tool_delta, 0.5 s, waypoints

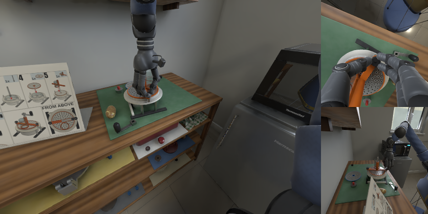R -55 245 436, -1 100 0, -65 -1 -76, 12, tips 0 -18 175, 15 15 176, -15 19 178. Base. Camera 387, 0 61 79, 100 0 0

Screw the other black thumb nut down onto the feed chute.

R500502499500500561488t500518492i500490496m500482493 B500500500
